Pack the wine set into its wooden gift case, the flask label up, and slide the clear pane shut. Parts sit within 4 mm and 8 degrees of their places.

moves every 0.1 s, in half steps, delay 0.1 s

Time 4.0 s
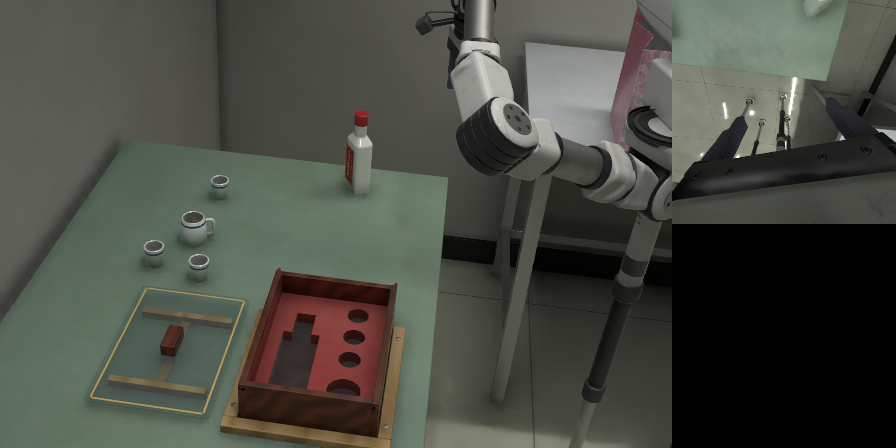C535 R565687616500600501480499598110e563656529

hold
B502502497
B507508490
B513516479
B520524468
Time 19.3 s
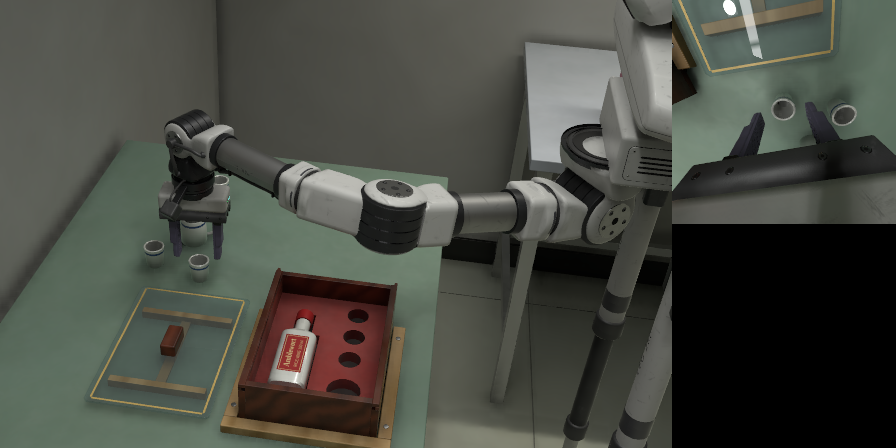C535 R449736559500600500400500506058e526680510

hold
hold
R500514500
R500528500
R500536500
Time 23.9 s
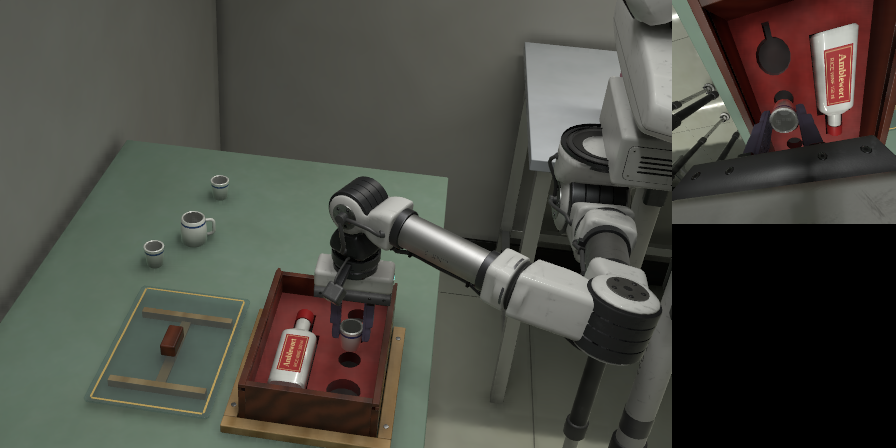C535 R514729503500600500401500514034e592678457

hold
hold
R500514498
R500530498498500502500
R500540498
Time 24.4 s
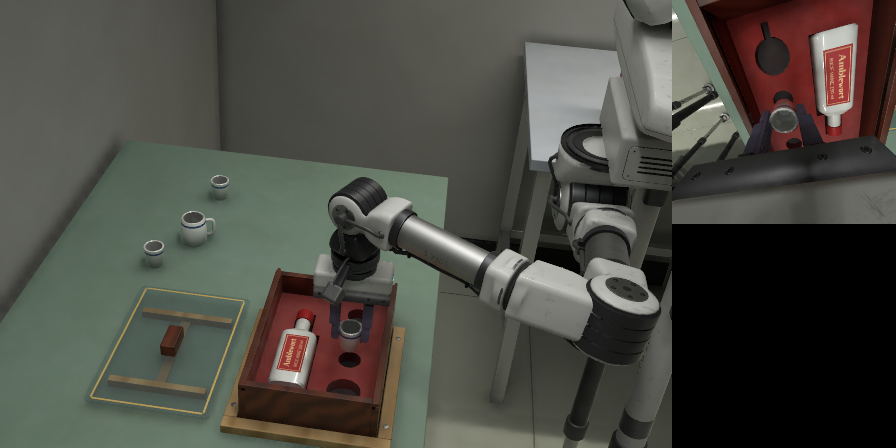C535 R514731503500600500401500513034e592679457

R500538500
R500536500
R500532500
R500522500
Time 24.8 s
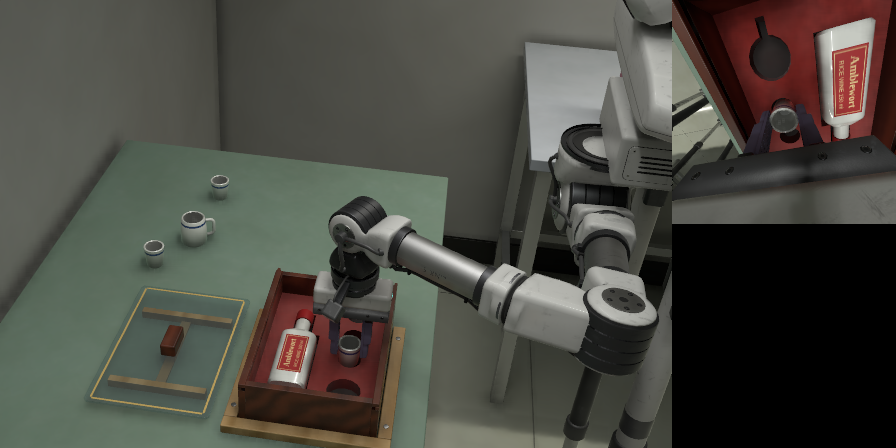C535 R514739503499600499401499514034e592683456

R498510500
R498504500
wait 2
R498504500500500500510
R498504500500500500509
hold
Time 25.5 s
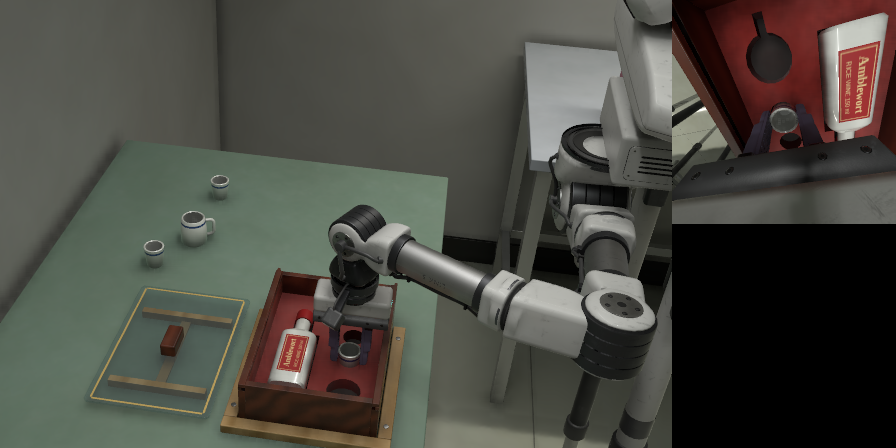C535 R514741503499600499401499513034e592683456

hold
hold
hold
R500492500
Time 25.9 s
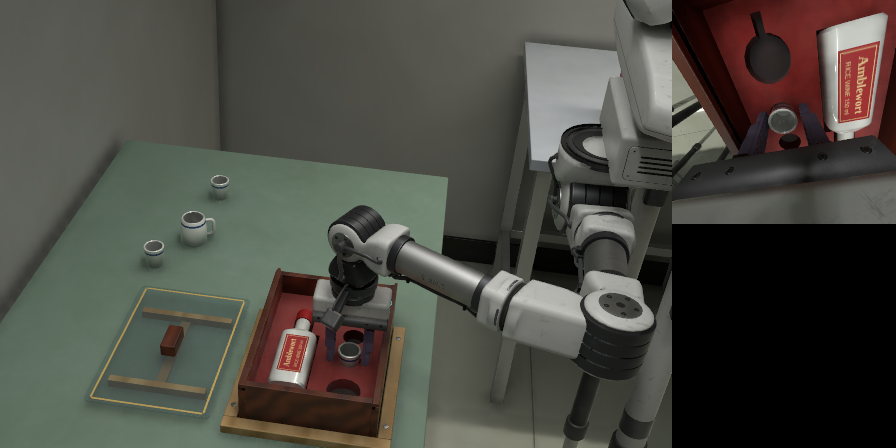C535 R514741503499600499401499514043e592683456

R500478500
R500450500
R500420500
R487410508502498500500
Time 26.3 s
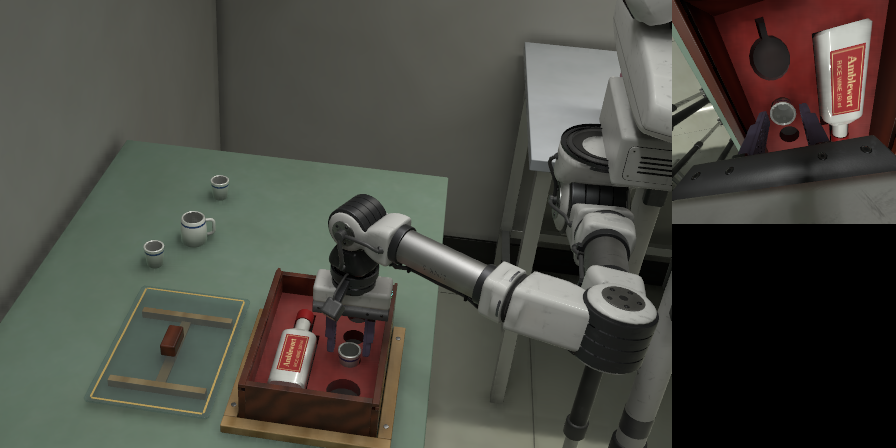C535 R514732503499600499401499513043e592679457

R462420527504494499500
R437448545506488499515
R421478558508484499500
R413500563510482500500
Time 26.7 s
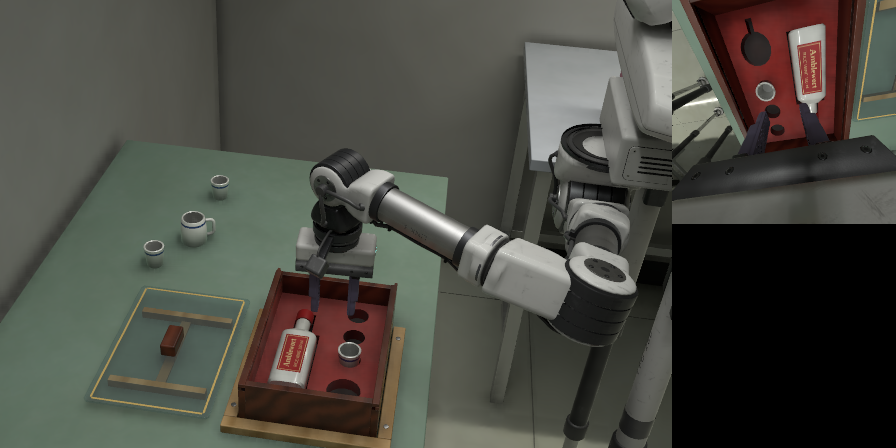C535 R503720511500600503400500506043e580673461

R412506566510482500500
R410506566510482500500
R410506566511482502500
R410506566511482502500
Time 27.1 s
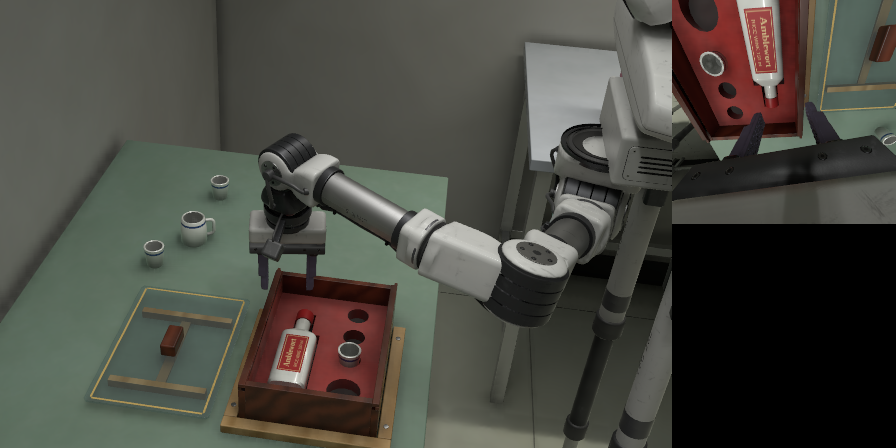C535 R485721525499599511400500493058e561674470

R412506566511482502500
R412506566511482502500
R409506564511482504500
R409506564511482504500
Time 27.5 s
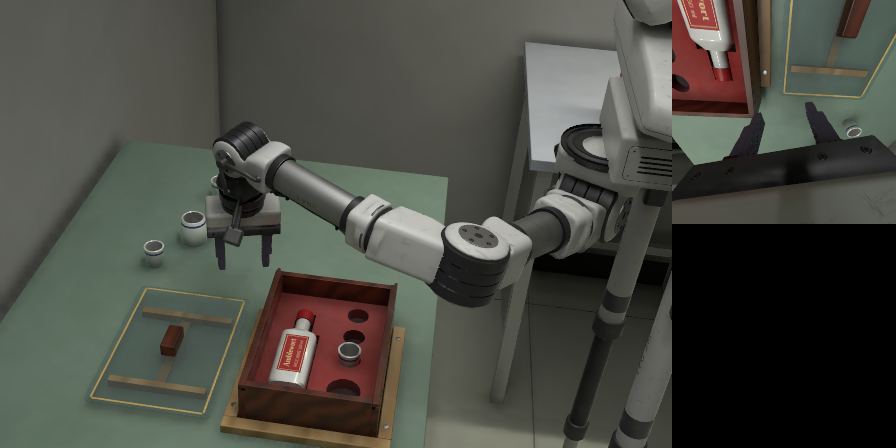C535 R467722538497598518402500481058e546676481

R410506566511482504500
R410506566511482504500
R411506564509482505500
R411508564509482505500
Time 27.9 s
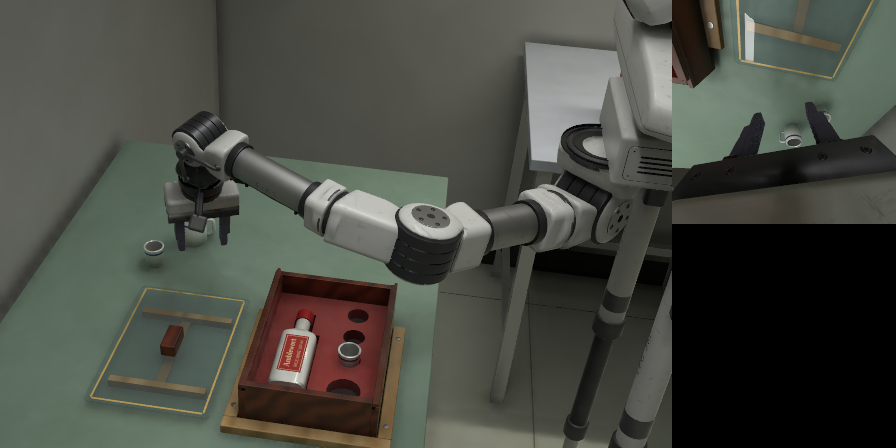C535 R449723552492597525405501468058e533678496

R409508564509482505500
R415520561509484505500
R428536553507486507500
R448550537505488505500
